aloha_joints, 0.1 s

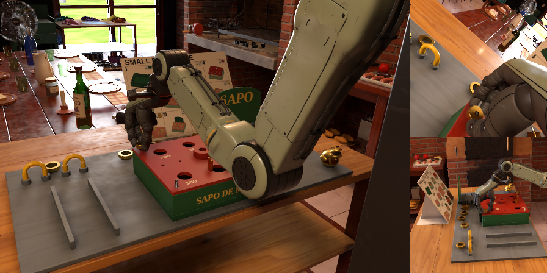R joints -18 15 100 2 -78 -3, 632 207 111, 0 1 -100, 93 36 0, 19, tips 20 36 148, 31 75 150, 8 74 150, -13 51 68. Torso joints 830. Base. Camera -285 308 522, 88 -27 -39, -28 -96 3
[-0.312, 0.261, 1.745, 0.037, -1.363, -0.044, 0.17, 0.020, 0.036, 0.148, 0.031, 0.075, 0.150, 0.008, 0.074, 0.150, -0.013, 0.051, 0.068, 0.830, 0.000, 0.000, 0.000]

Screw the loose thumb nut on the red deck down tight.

[-0.397, 0.259, 1.746, -0.199, -1.386, 0.294, 0.04, 0.021, 0.048, 0.145, 0.030, 0.069, 0.148, 0.008, 0.068, 0.147, -0.013, 0.052, 0.068, 0.830, 0.000, 0.000, 0.000]
